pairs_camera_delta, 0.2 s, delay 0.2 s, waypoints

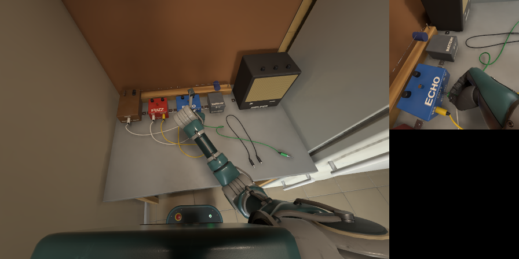R -18 -71 768, -41 -12 90, 90 11 43, 0, tips 16 41 122, 17 53 124, 7 45 63, -10 43 56, -22 41 51. Base. Head -1 59. Camera 669, 0 -51 -86

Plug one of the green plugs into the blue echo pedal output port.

position x=-2 y=-1 z=+2 rotation rx=-0.1 ry=-0.1 rz=-0.1 thumb thumb_x=-1 thumb_y=-3 thumb_z=+0 index index_x=+0 index_y=+3 index_z=+0 middle middle_x=-1 middle_y=-1 middle_z=+5 ring ring_x=+0 ring_y=-2 ring_z=+7 little little_x=+1 little_y=-2 little_z=+6 | base forward=+0 left=+0 turn_left=+0.0 | head pan=-0.6 tilt=-0.2
